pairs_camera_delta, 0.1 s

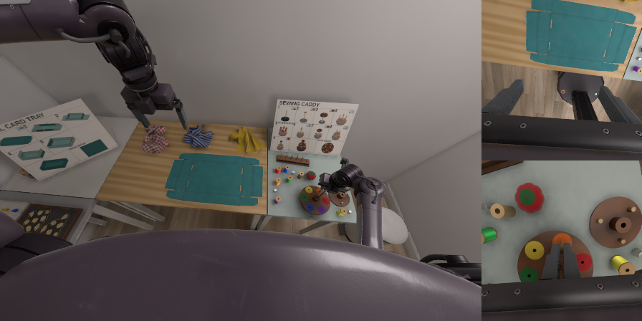R 403 130 774, 6 37 93, 94 30 -18, 5. L -229 -112 489, 0 52 85, 100 4 -3, 110. Base. Camera 822, 0 -52 -85

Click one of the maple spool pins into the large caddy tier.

R: position x=+0 y=+7 z=+7 rotation rx=-0.2 ry=-0.1 rz=+0.1 grip=-5 | L: position x=-1 y=+0 z=+0 | base forward=+0 left=+0 turn_left=+0.0
